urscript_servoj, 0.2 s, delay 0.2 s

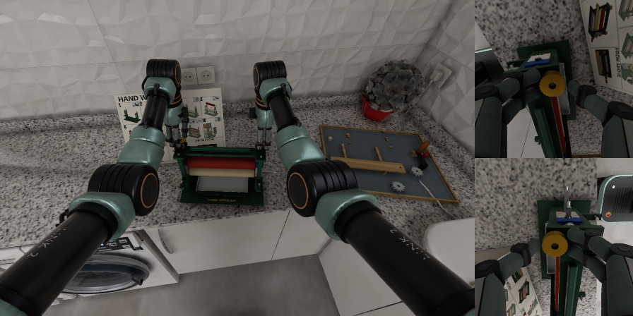R joints 60 -16 44 -8 -105 -169, 661 -80 236, -1 0 -100, -100 -2 1, 31, tips 0 -25 145, 12 23 146, -12 24 146. L joints 58 -5 49 -3 -108 169, 672 189 236, 0 0 -100, 97 -25 0, 32, tips 0 25 146, 12 -24 147, -12 -24 147. Torso joints 898. Base. Head 0 49. Camera 135 1 757, 66 0 -75, 0 -100 0
servoj([1.0531, -0.2790, 0.7619, -0.1368, -1.8313, -2.9501]) # right
rq_move(191) # right
set_thumb([0.000, -0.025, 0.145]) # right
set_index([0.012, 0.023, 0.146]) # right
set_middle([-0.012, 0.024, 0.146]) # right
servoj([1.0205, -0.0911, 0.8581, -0.0557, -1.8773, 2.9531]) # left
rq_move(191) # left
set_thumb([0.000, 0.025, 0.146]) # left
set_index([0.012, -0.024, 0.147]) # left
set_middle([-0.012, -0.024, 0.147]) # left
set_torso([0.898])
set_base([0.000, 0.000, 0.0000])
set_head([0.0005, 0.8505])

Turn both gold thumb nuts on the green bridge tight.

servoj([1.0531, -0.2784, 0.7618, -0.1364, -1.8301, -2.9481]) # right
rq_move(209) # right
set_thumb([0.000, -0.020, 0.145]) # right
set_index([0.012, 0.020, 0.146]) # right
set_middle([-0.012, 0.020, 0.146]) # right
servoj([1.0205, -0.0906, 0.8571, -0.0558, -1.8760, 2.9501]) # left
rq_move(214) # left
set_thumb([0.000, 0.019, 0.146]) # left
set_index([0.012, -0.019, 0.147]) # left
set_middle([-0.012, -0.018, 0.147]) # left
set_base([0.000, 0.000, 0.0003])
set_head([-0.0016, 0.8496])
